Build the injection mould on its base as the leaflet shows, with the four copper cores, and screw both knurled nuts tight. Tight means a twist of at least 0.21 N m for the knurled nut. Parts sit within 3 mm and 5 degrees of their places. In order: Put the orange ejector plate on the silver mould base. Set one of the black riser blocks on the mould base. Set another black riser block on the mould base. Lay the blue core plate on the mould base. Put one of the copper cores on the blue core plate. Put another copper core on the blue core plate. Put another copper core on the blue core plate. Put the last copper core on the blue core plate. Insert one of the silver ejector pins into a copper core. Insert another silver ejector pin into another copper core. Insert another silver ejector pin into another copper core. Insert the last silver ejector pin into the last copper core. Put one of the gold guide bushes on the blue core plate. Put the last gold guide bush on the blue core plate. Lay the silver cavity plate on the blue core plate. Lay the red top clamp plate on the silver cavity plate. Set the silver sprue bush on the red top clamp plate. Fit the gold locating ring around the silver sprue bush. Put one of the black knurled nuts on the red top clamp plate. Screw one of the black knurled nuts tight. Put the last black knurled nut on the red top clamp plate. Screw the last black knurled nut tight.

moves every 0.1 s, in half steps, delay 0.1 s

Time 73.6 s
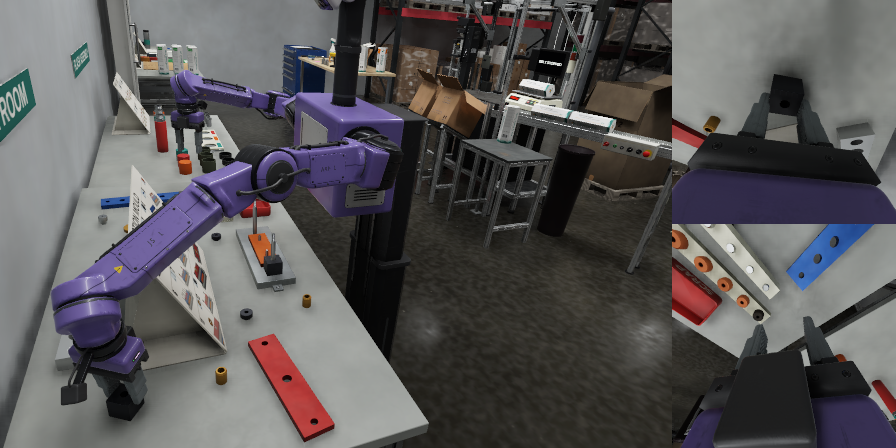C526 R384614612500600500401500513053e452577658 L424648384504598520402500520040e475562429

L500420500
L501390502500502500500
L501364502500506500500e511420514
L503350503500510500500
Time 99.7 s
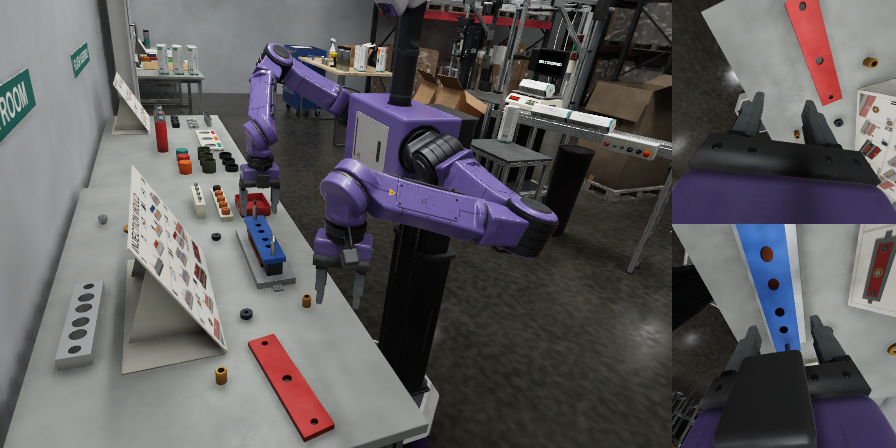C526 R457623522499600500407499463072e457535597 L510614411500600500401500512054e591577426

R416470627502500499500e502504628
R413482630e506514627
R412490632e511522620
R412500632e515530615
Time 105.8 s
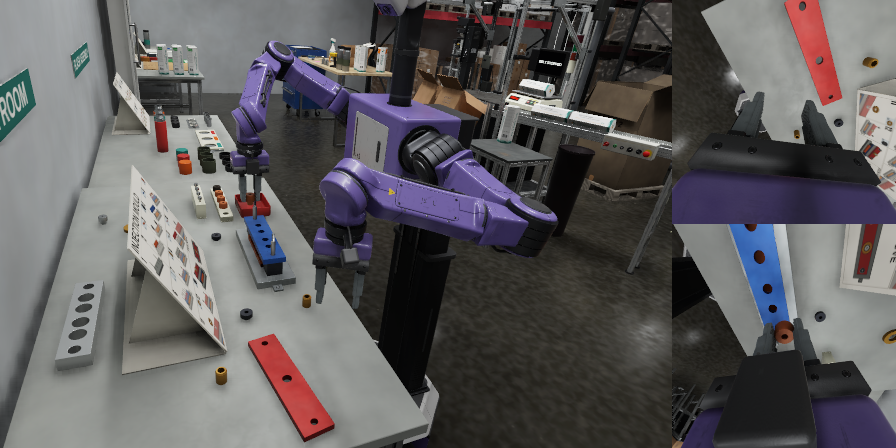C526 R454618522500600501407501463027e458534598 L510614411500600500401500512054e591577426

R575536381e520524377
R564546398
R550554420
R532552450
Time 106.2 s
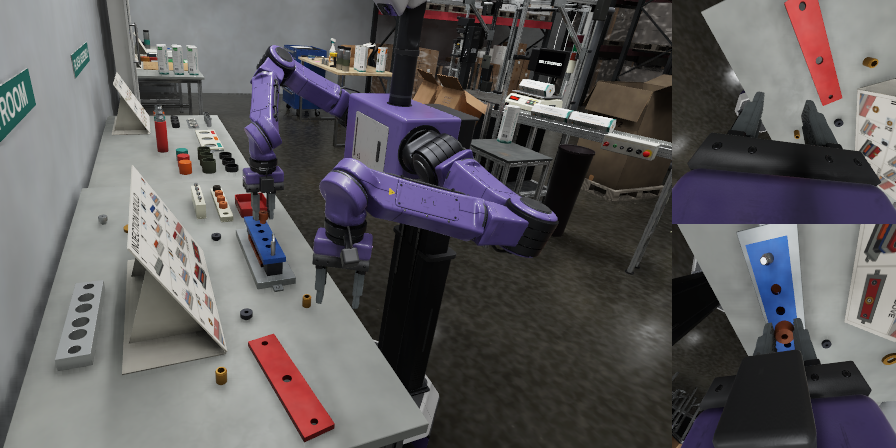C526 R465624505500600501407501462027e461537581 L510614411500600500401500512054e591577426

R515546474
R505534491
R500526497
R500516500
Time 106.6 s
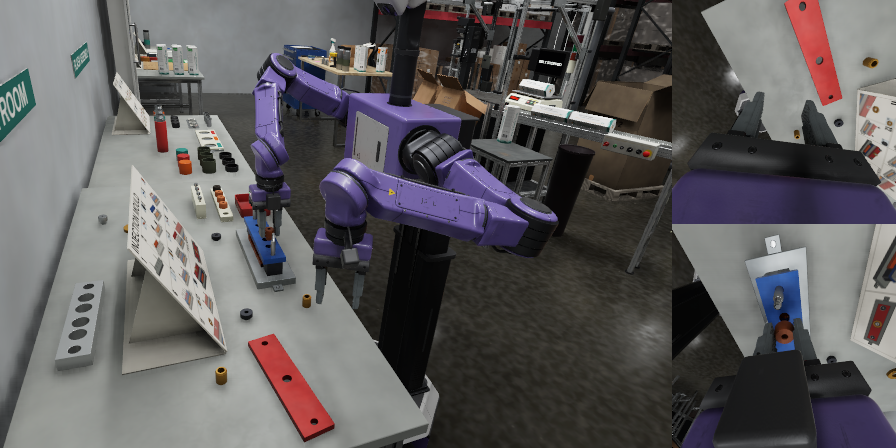C526 R468631500500600500407500462027e461541576 L510614411500600500401500512054e591577426

R500512500
hold
hold
hold
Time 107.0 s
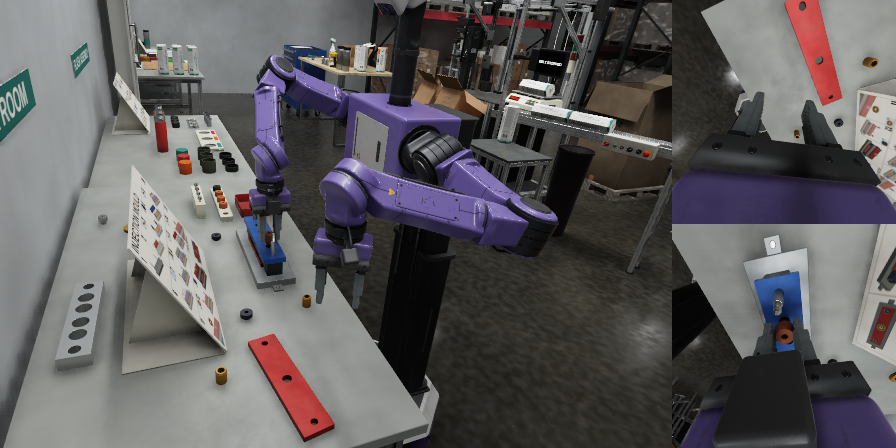C526 R468633500500600500407500462027e461541576 L510614411500600500401500512054e591577426

hold
R498506501
R498512501
R498518501
R500518500
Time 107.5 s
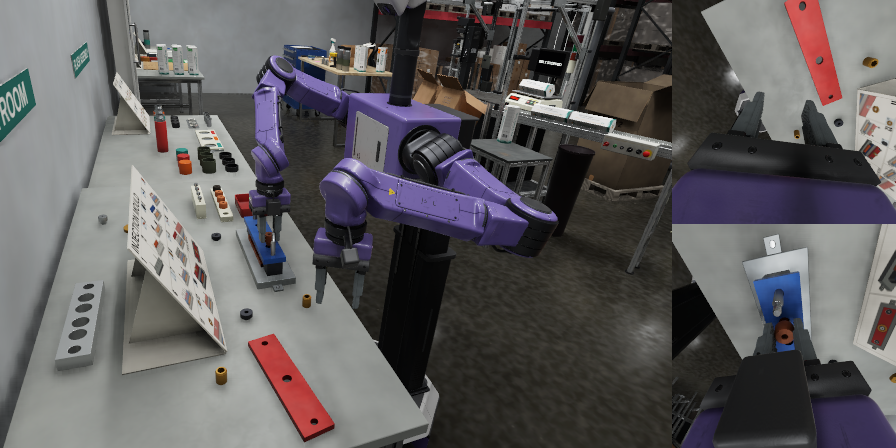C526 R468634500500600500407500462027e461542576 L510614411500600500401500512054e591577426

R500518500
R498516501
R498514501
R500512500e496512498
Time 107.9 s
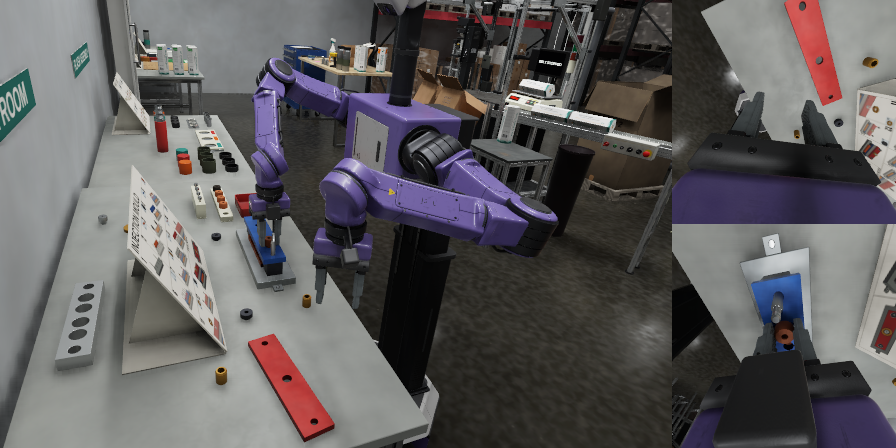C526 R468637500500600499407500462027e461543575 L510614411500600500401500512054e591577426

hold
hold
hold
hold
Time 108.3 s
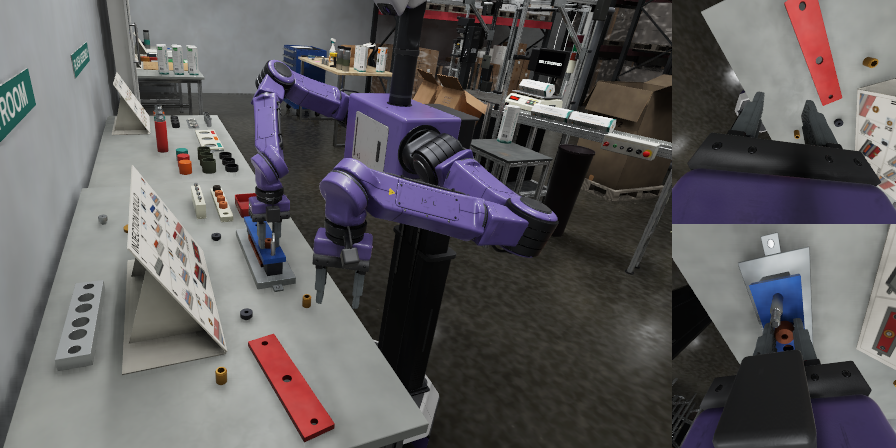C526 R468638500500600500407500462027e460544575 L510614411500600500401500512054e591577426

R500504500500500500516
hold
hold
hold
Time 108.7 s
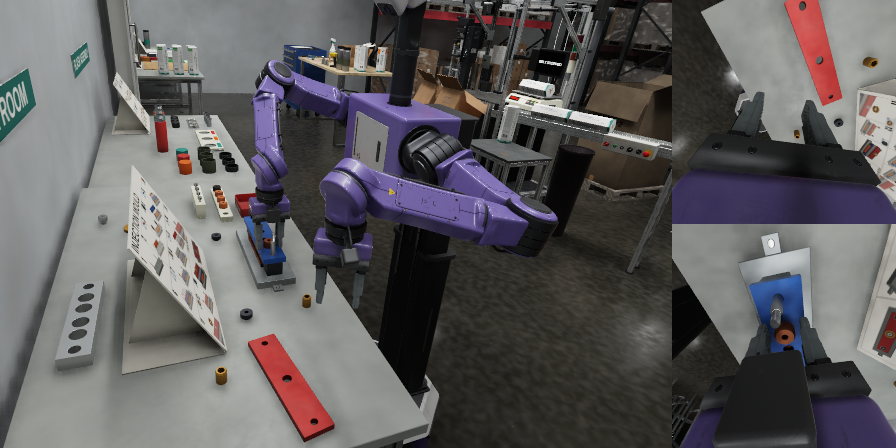C526 R468638500500600500407500462043e460545575 L510614411500600500401500512054e591577426

R500490500
R500474500
R492456506
R482446515
R458444534
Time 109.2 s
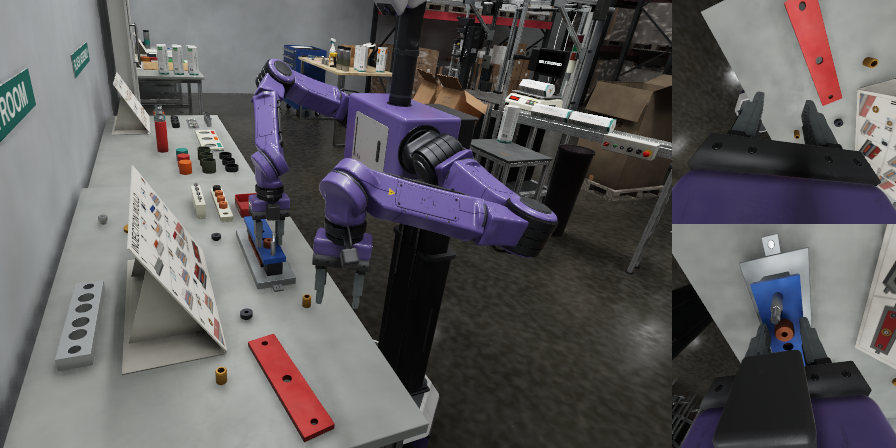C526 R468635500500600500407500462043e461543575 L510614411500600500401500512054e591577426

R432450553e480480566
R411458574e474488584
R397468588e471496594
R390478599e474500597
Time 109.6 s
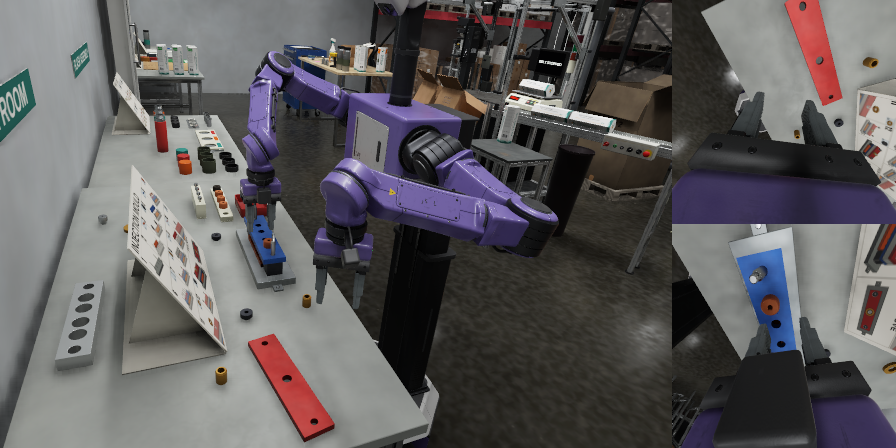C526 R457627508500600499407500462043e457539588 L510614411500600500401500512054e591577426

R392484605e476504600
R394490611e481508599
R402496617e486510602
R410502624503500500500e493512604
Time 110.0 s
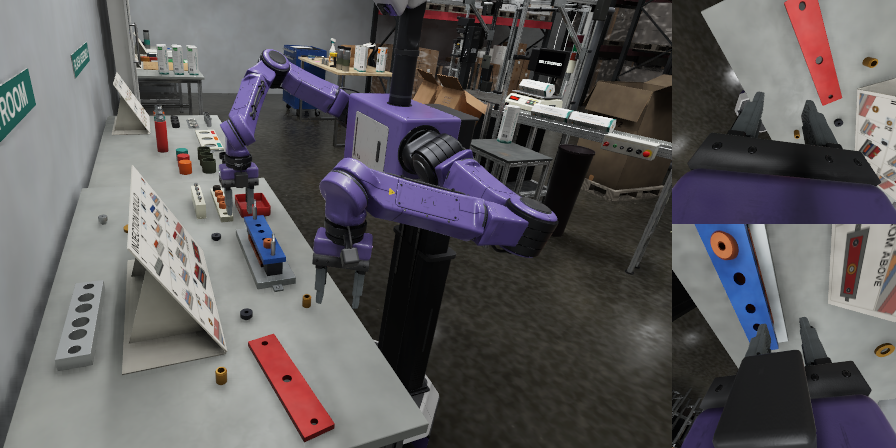C526 R441624524500600499407500462043e454540604 L510614411500600500401500512054e591577426

R418504630e498514608
R429508634e504516608
R439512639e511518610
R448518641e518522612
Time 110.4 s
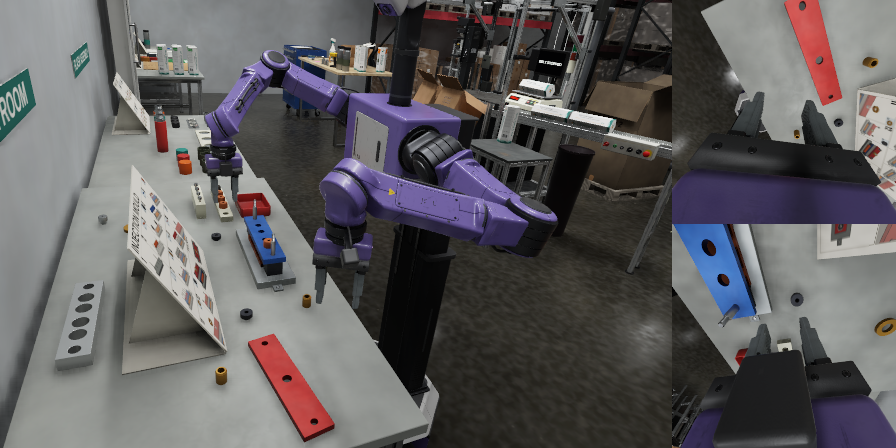C526 R430625540500600500407500462043e454541616 L510614411500600500401500512054e591577426

R457522645e524526610
R464526644e531530612
R469534645e535536608
R478542633e535542596
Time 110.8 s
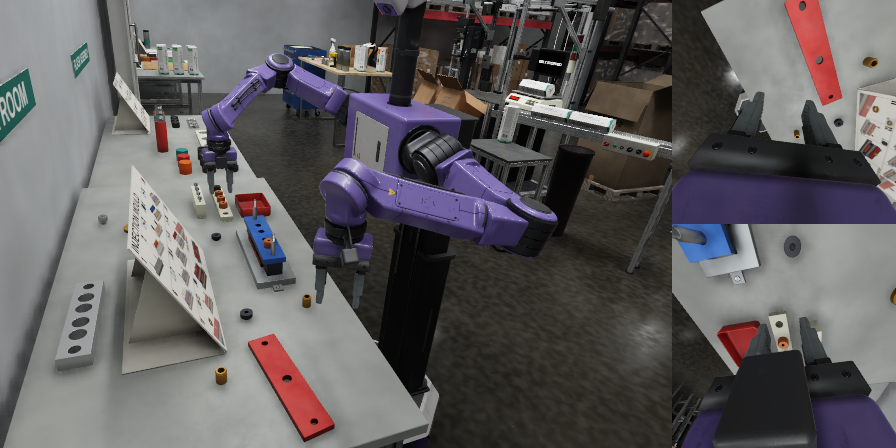C526 R422627562500600500407500462043e457545634 L510614411500600500401500512054e591577426

R482548613
R488550583
R492546550
R496538524
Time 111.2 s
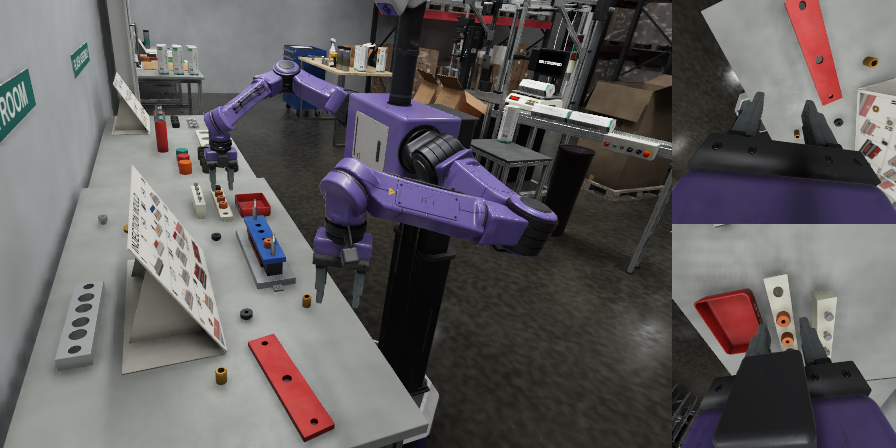C526 R419634580500600500407500462043e462551647 L510614411500600500401500512054e591577426

R498528510
R500520503
R500514503
R500510500
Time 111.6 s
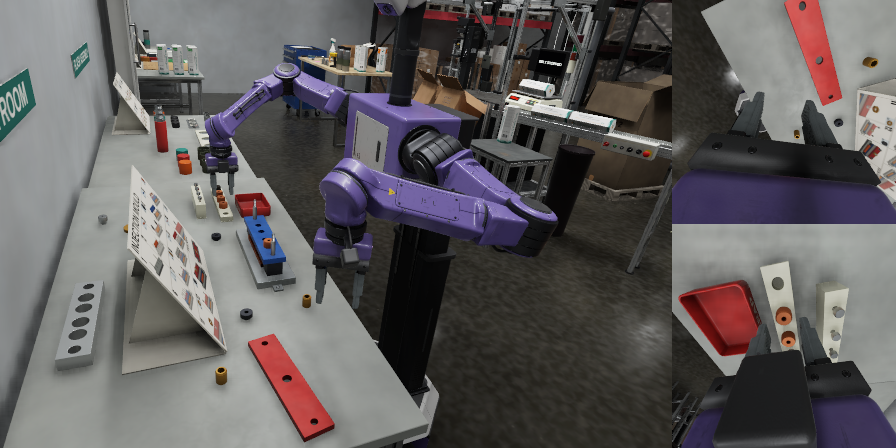C526 R418640584500600500407500462043e462553648 L510614411500600500401500512054e591577426

R500506500
hold
hold
hold
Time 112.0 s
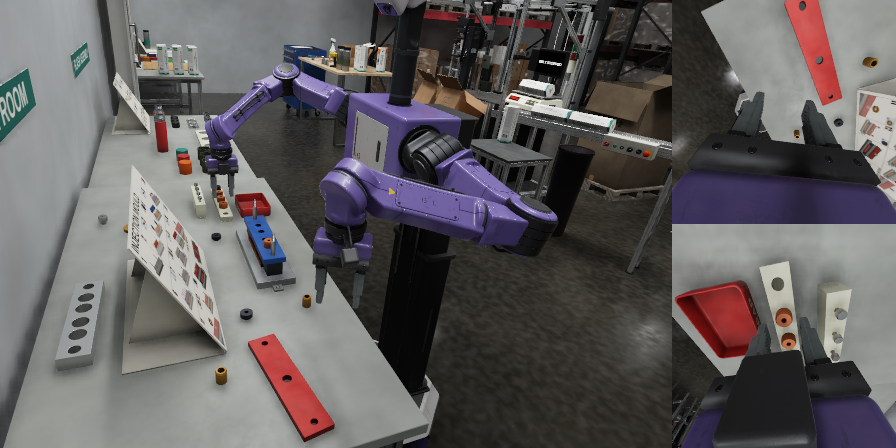C526 R418641584500600500407500462043e462553648 L510614411500600500401500512054e591577426

R500516500
R502530499
R500544497
R500544497
R502538499
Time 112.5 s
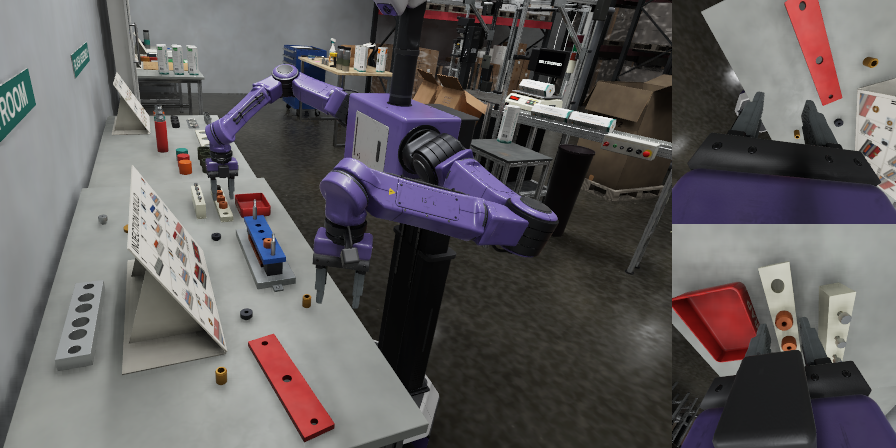C526 R418644583500600500407500462043e461554647 L510614411500600500401500512054e591577426

R500528500
R500520500
R500516500
hold
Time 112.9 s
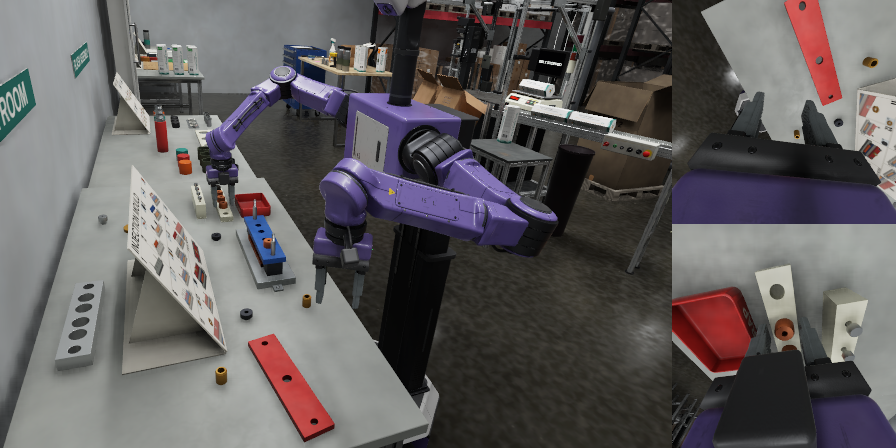C526 R418649583500600500407500462043e459556645 L510614411500600500401500512054e591577426

hold
hold
hold
R500500500500500500460
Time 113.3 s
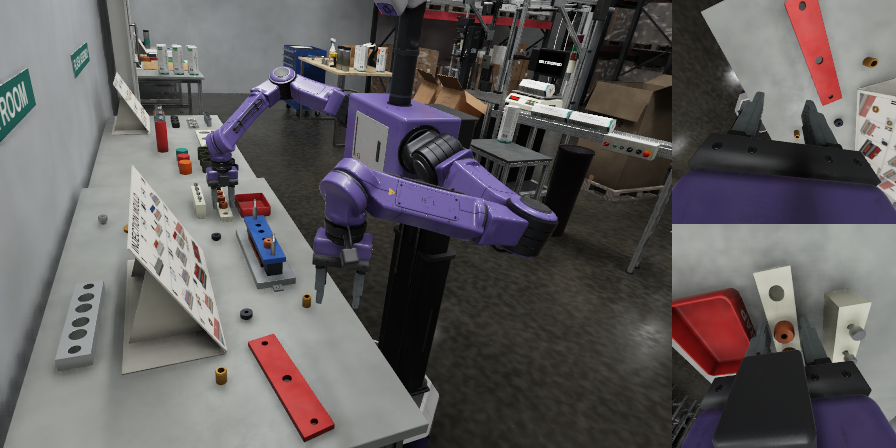C526 R418650583500600500407500462043e459556645 L510614411500600500401500512054e591577426

R500500500500500500460
R500500500500500500473
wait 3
R500482500
R500466497
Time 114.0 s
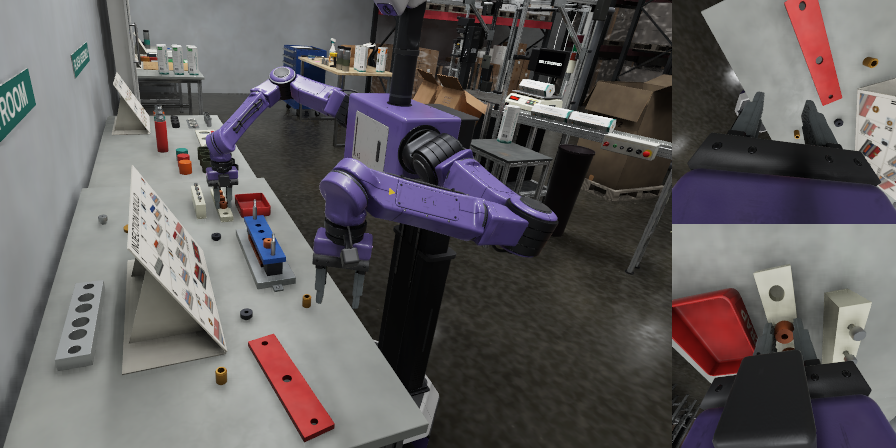C526 R418650583500600500407500462027e459556645 L510614411500600500401500512054e591577426

R501446489e508484506
R504434476e506480501
R508428444e494472477
R513426412e482462450
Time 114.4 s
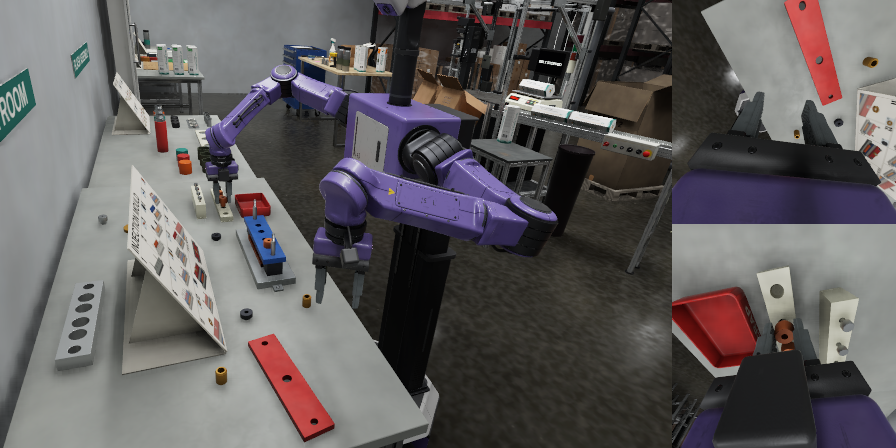C526 R418644582500600500407500462027e460554646 L510614411500600500401500512054e591577426

R520432383e472456422
R526438365e469456403
R534446355e472458394
R542452353498502501500e476462390
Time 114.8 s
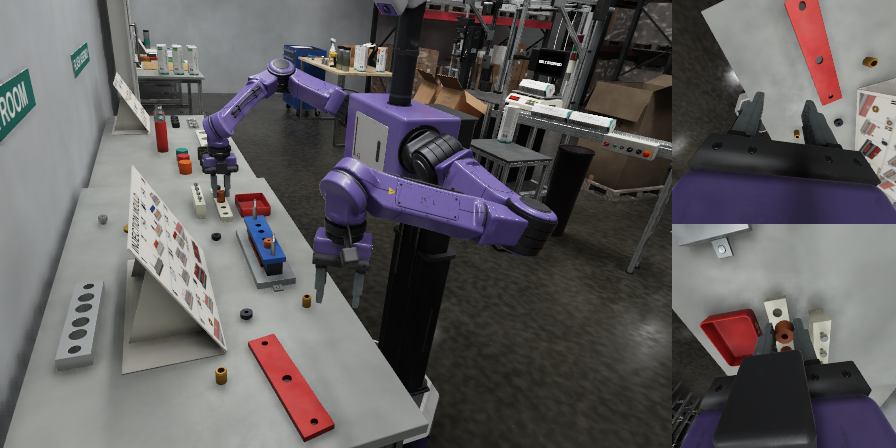C526 R421634567500600501407500462027e457548636 L510614411500600500401500512054e591577426

R555458356e483466389
R566464360e490470391
R580470364e497472393
R589474369e503474394
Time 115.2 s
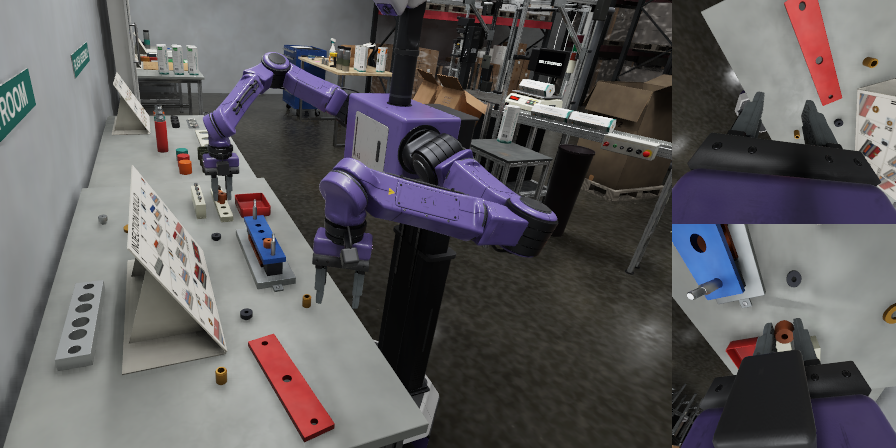C526 R428627545500600501407500463027e454543619 L510614411500600500401500512054e591577426

R604480378e510474399
R613484386e514478400
R621494395
R621502402
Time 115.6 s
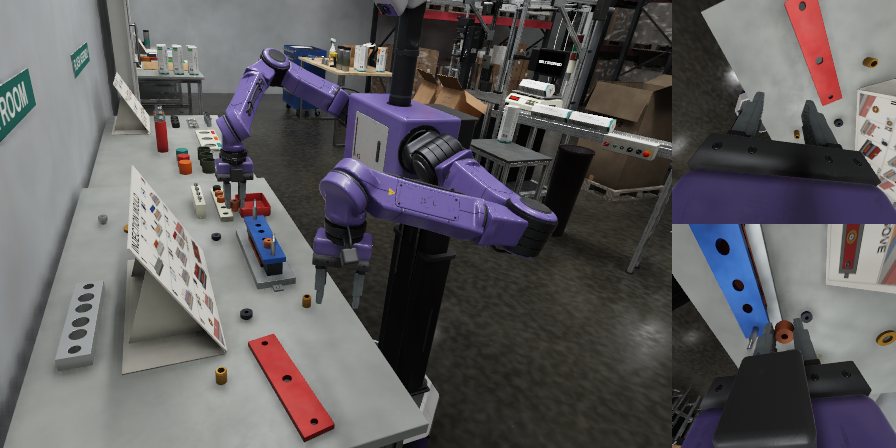C526 R442624526499600501407500463027e455539603 L510614411500600500401500512054e591577426

R611518418
R593530433
R564538458
R536542478e500520466
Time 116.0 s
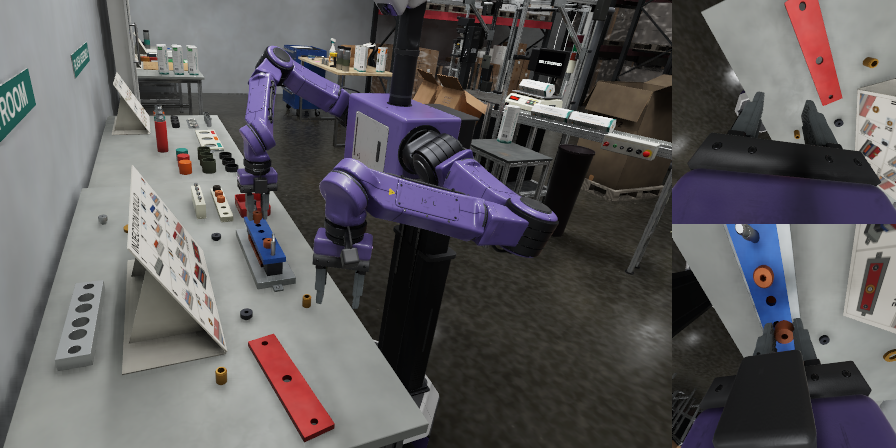C526 R459625512499600501407500463027e458536589 L510614411500600500401500512054e591577426

R515536490
R506528498
R502518499
R500512500
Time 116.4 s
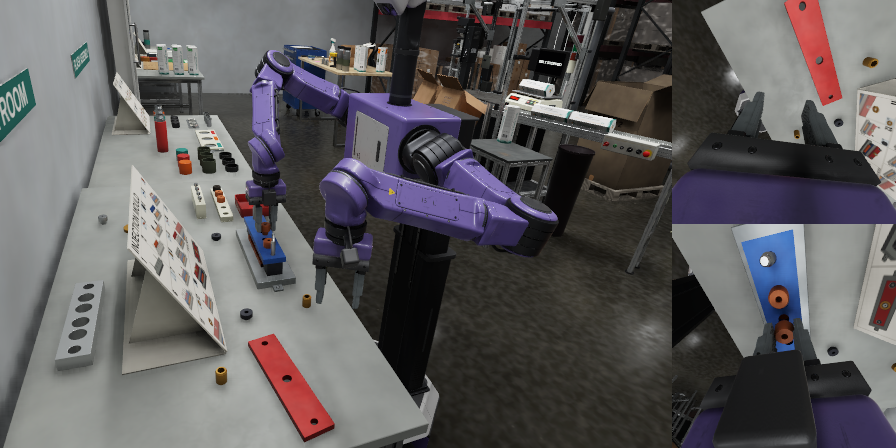C526 R464631509500600500407500463027e458539584 L510614411500600500401500512054e591576426

R500508500
hold
hold
hold
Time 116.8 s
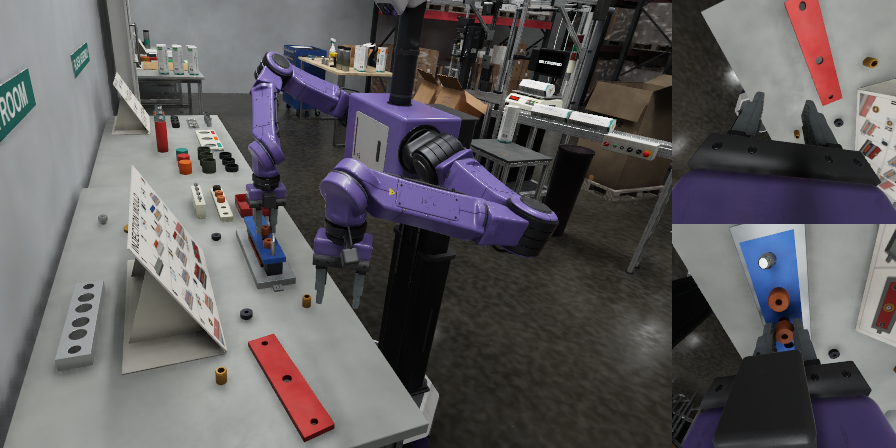C526 R464633509500600500407500463027e458540584 L510614411500600500401500512054e591576426

hold
R501504502
R501510502
R501516502
R501518502
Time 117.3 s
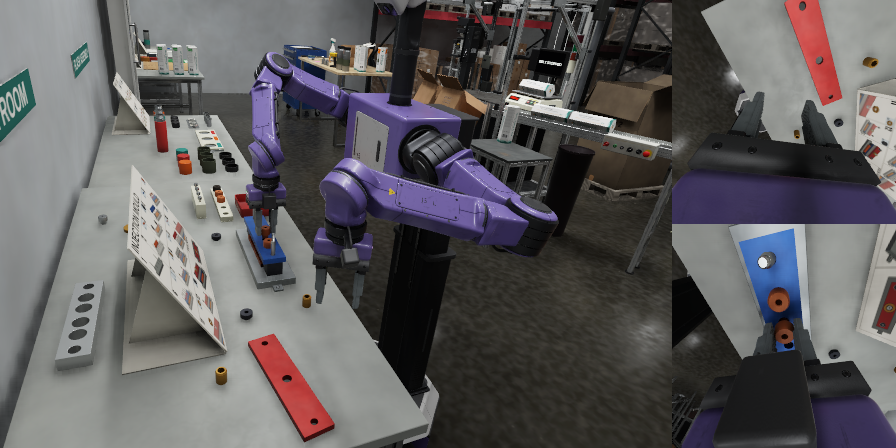C526 R464634509500600500407500463027e458540584 L510614411500600500401500512054e591576426

R500518500
R500516500
R500514500
R501512502
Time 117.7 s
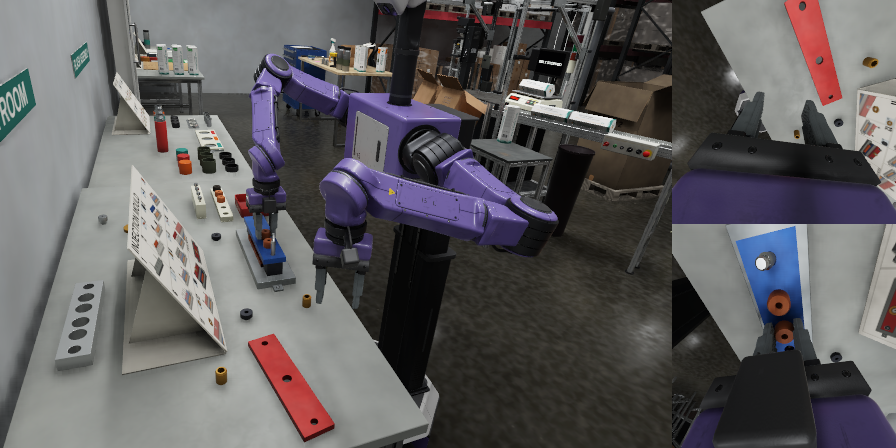C526 R464637509500600500407500463027e458542583 L510614411500600500401500512054e591576426

R501508502
hold
hold
R500502500500500500516
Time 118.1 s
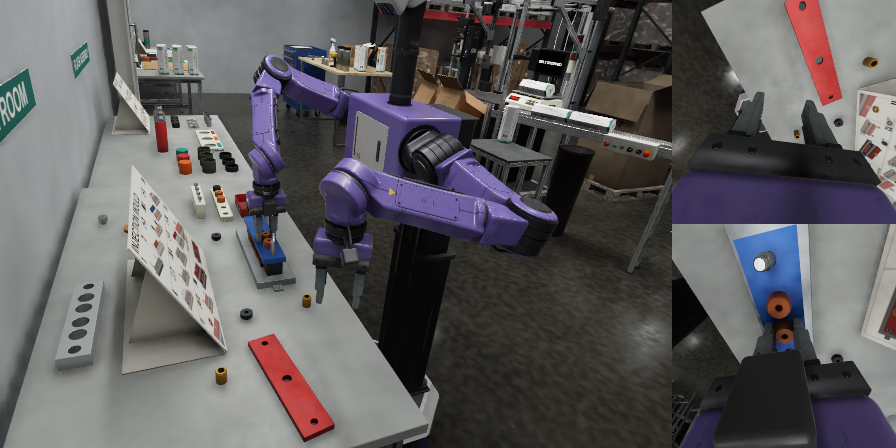C526 R464638509500600500407500463027e458542583 L510614411500600500401500512054e591576426

hold
hold
hold
R500496500
R500482500
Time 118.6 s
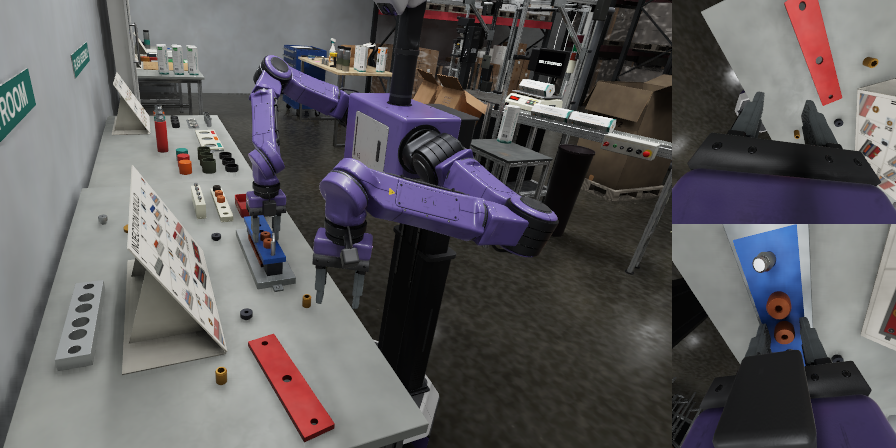C526 R464638509500600500407500463043e458542582 L510614411500600500401500512054e591576426

R497464503
R486450511e500480528
R471444524
R445446546
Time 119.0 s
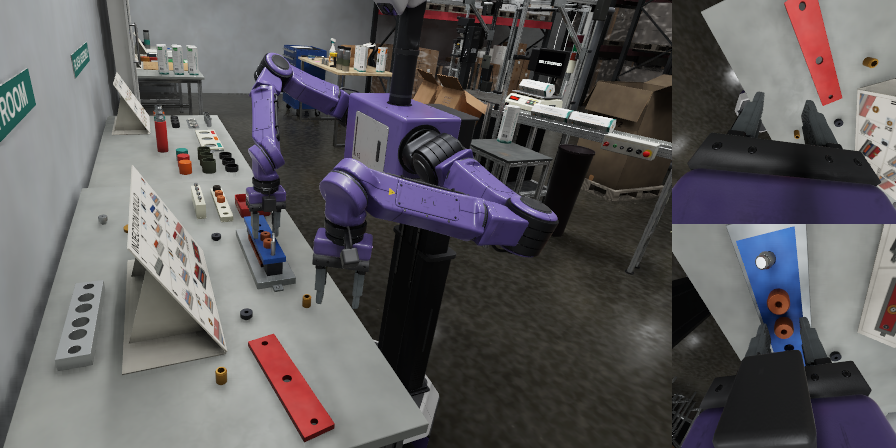C526 R463633510500600500407500463043e458539586 L510614411500600500401500512054e591577426

R420454566
R401464584e481496593
R392474595e481506599
R389482605e483512602
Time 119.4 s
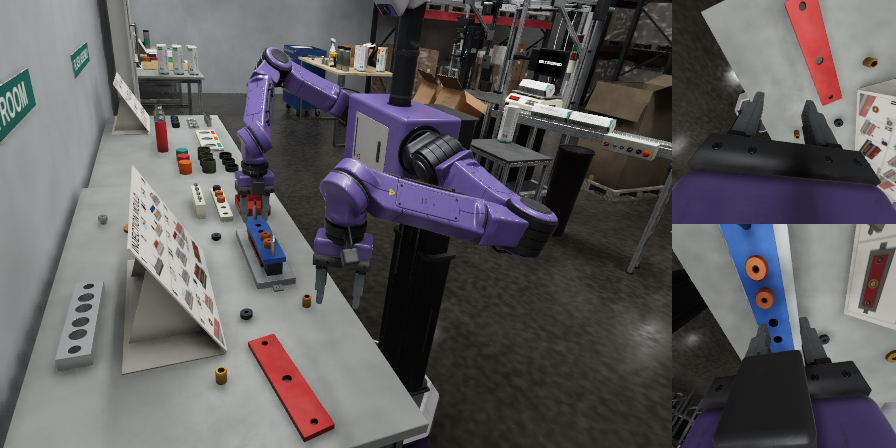C526 R454627518500600500407499463043e456537595 L510614411499600500401500512054e591577426

R392488611e489514603
R398494615e495516603
R406498622e500518604
R414504628e506520604
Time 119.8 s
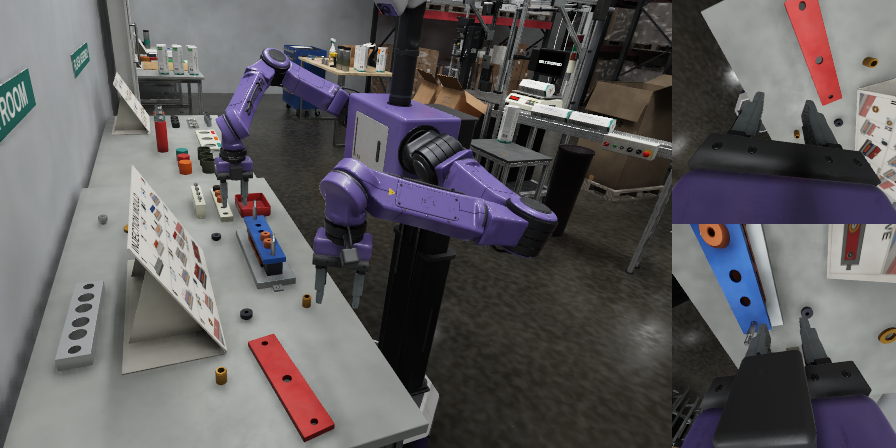C526 R435624536500600500407500463043e454540615 L510614411500600500401500512054e591577426

R422506635e513522606
R431510640502498499500e518526607
R440514643e526528606
R449518646e531534607
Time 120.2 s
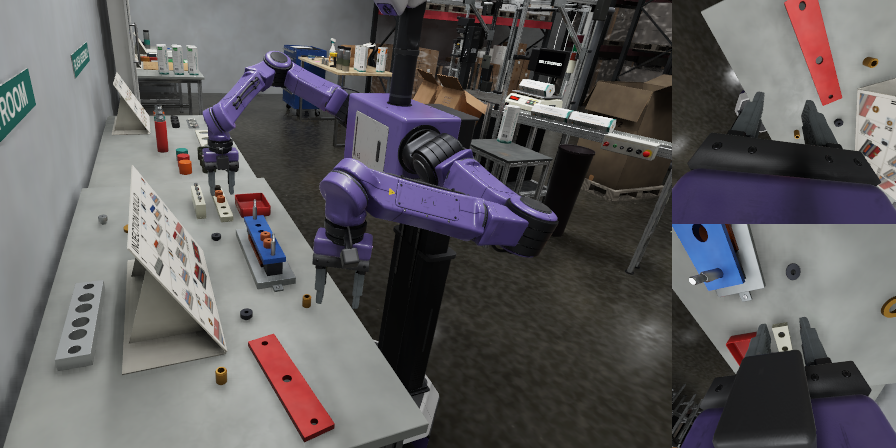C526 R424625553500600499407500463043e455543627 L510614411500600500401500512054e591577426

R458524647
R465530649
R471536644
R478544627
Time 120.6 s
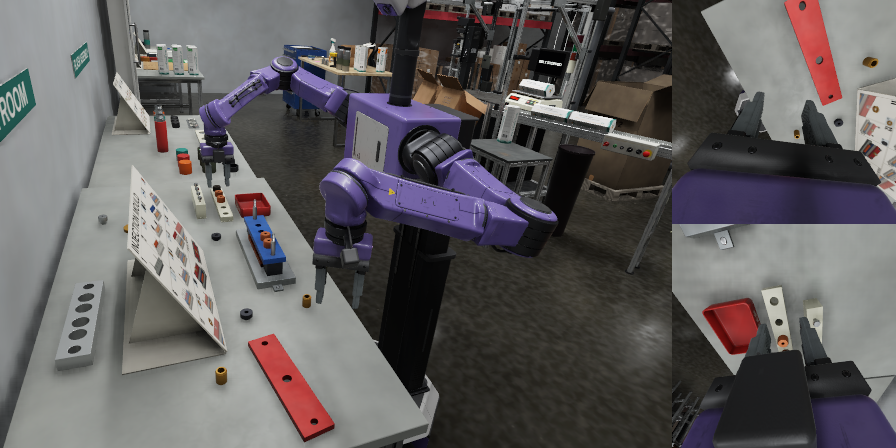C526 R416629578500600500407500462043e462550647 L510614411500600500401500512054e591577426

R483550605
R489548571
R493544542
R497534518
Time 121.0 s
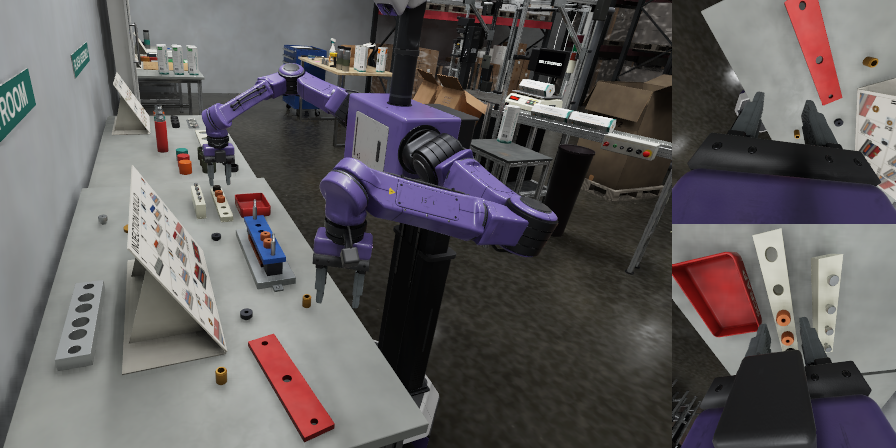C526 R414636594501600499407500462043e466554654 L510614411500600500401500512054e591577426

R501526507
R500518503
R500512500
R500508500
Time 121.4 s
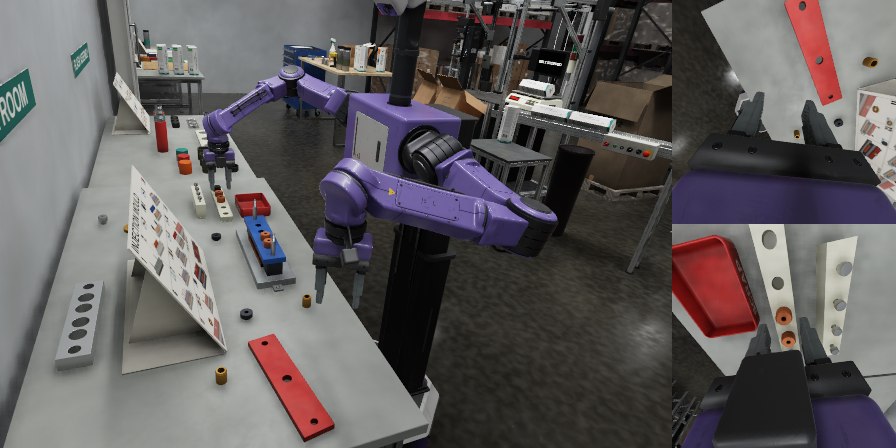C526 R413640595500600500407500462043e466555654 L510614411500600500401500512054e591577426

hold
hold
hold
R502516499e497510500
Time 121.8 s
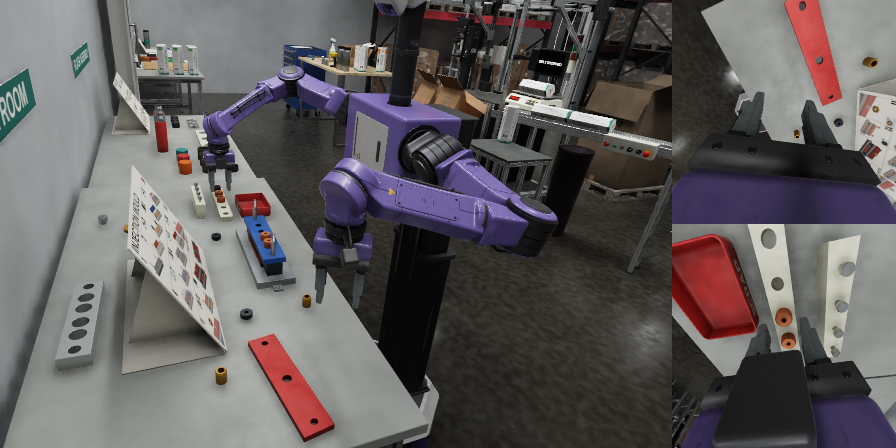C526 R413640595500600500407500462043e466555654 L510614411500600500401500512054e591577426

R502532496
R502544496
R500546497
R500538500
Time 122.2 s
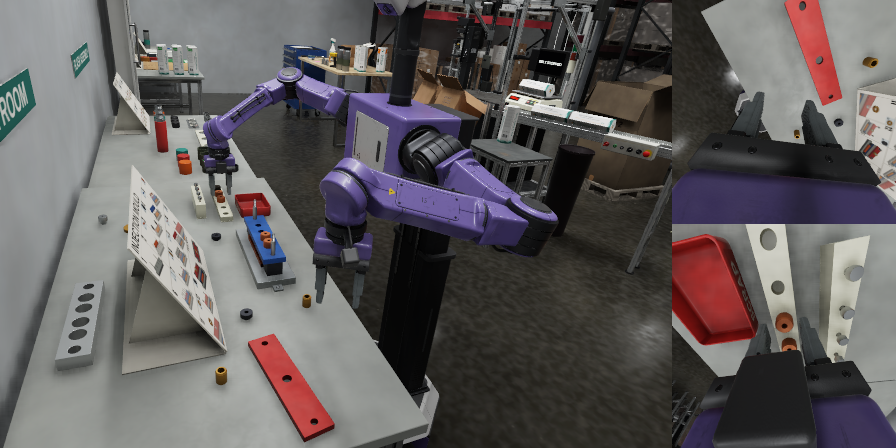C526 R414646595501600500407501462043e464557653 L510614411500600500401500512054e591577426

R500530500
R501520502
R500516500
R500510500
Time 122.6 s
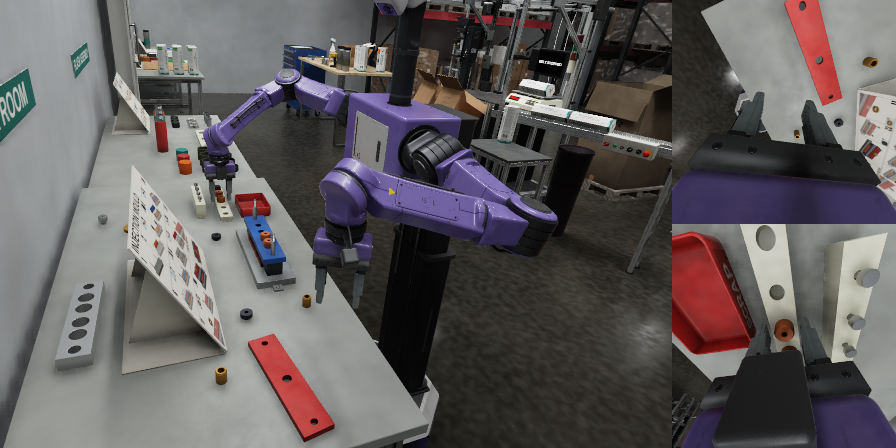C526 R414650595501600500407501462043e463558652 L510614411500600500401500512054e591577426

hold
hold
hold
hold
R500500500498500501460
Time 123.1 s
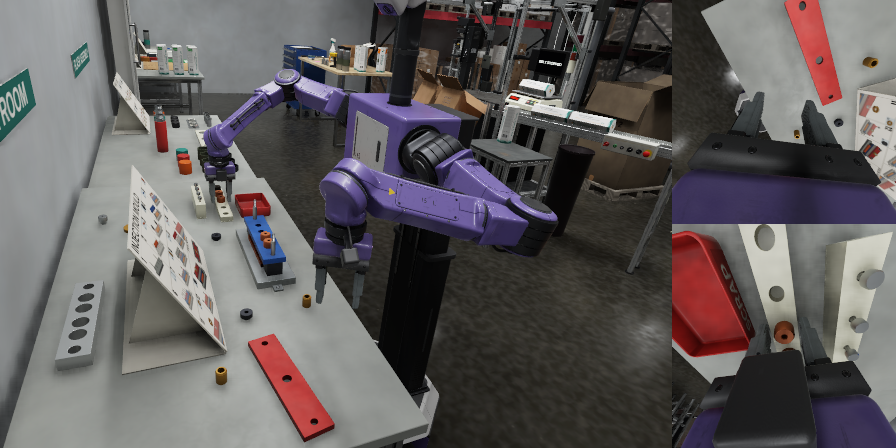C526 R414651595500600500407500462043e463558651 L510614411500600500401500512054e591577426

R500500500500500500460
R500500500500500500464
hold
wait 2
R500484500
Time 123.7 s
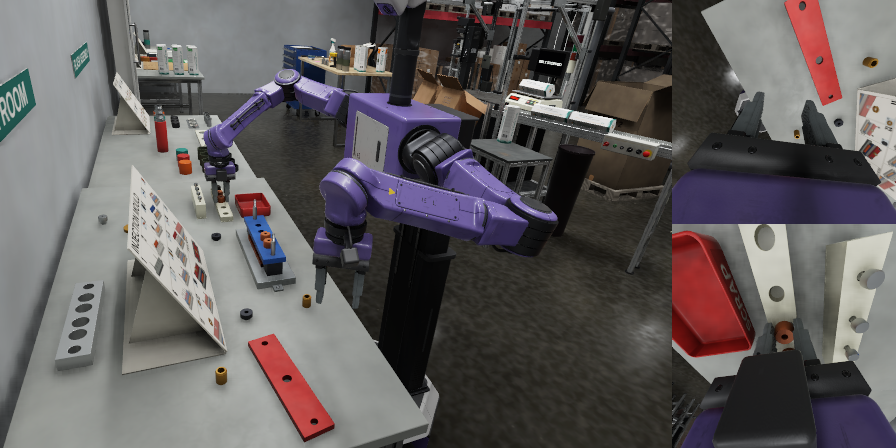C526 R413651595500600500407500462027e463558651 L510614411500600500401500512054e591577426

R502466499
R505446493
R512434483
R525424461e507478502
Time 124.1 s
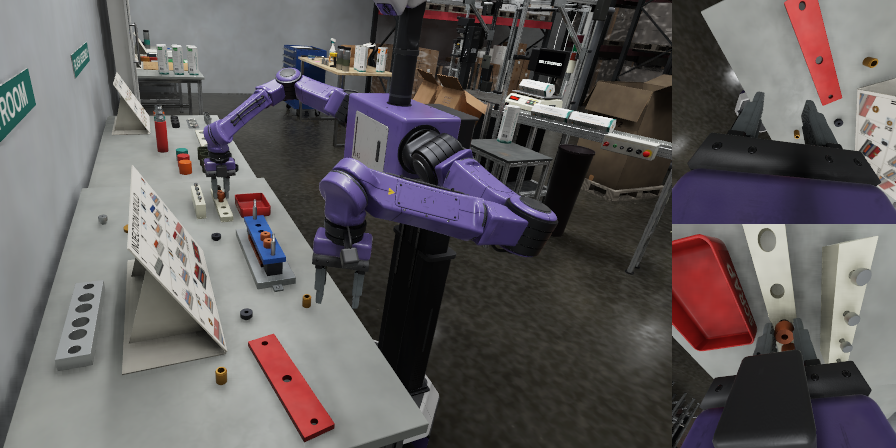C526 R414646594500600500407500462027e464557652 L510614411500600500401500512054e591576426

R540420436500500500500
R554422411
R564424395
R570432387
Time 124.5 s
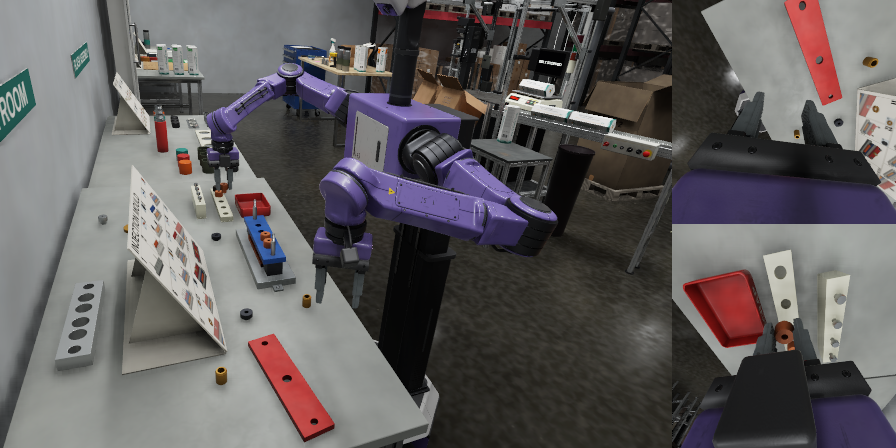C526 R420634585500600500407500462027e465553652 L510614411500600500401500512054e591577426

R574438382e477448438
R577444379e477450428
R575448378e478450420
R577452377e479450411
